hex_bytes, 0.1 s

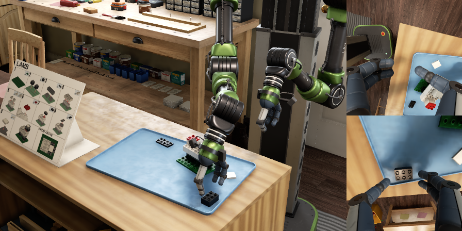R 105 764 1112, 0 100 1, 66 -1 75, 59, tips 0 -39 145, 12 37 146, -12 38 146. L 311 694 1341, 0 100 0, -55 0 -83, 39, tips 0 29 130, 12 -27 131, -12 -27 131. Base. Camera 827, 0 43 90, 100 1 0

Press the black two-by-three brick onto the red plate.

800800800800800800875800800800800800800800800800800800800800800800B0B800800800800800800800800800800800800
